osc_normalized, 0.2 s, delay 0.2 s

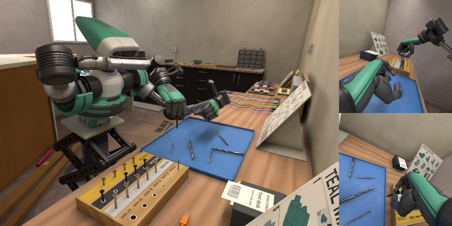R 545 -104 159, 8 0 -100, 91 -41 8, 0, tips 18 36 106, 19 52 108, 6 44 67, -10 41 59, -21 41 53. L 540 78 126, -60 -64 -48, -55 77 -33, 11, tips 18 -28 106, 17 -66 108, 6 -43 74, -10 -40 66, -21 -39 60. Base. Camera 862 -737 426, -46 83 -32, 87 49 4

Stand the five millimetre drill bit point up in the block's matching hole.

[0.003, -0.352, -0.047, -0.046, 0.010, -0.012, 1.00, 0.000, 0.000, 0.000, 0.000, 0.000, 0.000, 0.000, 0.000, 0.000, 0.000, 0.000, 0.000, 0.000, 0.000, 0.000, -0.021, -0.128, -0.070, 0.018, -0.267, -0.334, 0.76, 0.000, 0.000, 0.000, 0.000, 0.000, 0.000, 0.000, 0.000, 0.000, 0.000, 0.000, 0.000, 0.000, 0.000, 0.000, 0.000, 0.000, 0.000]
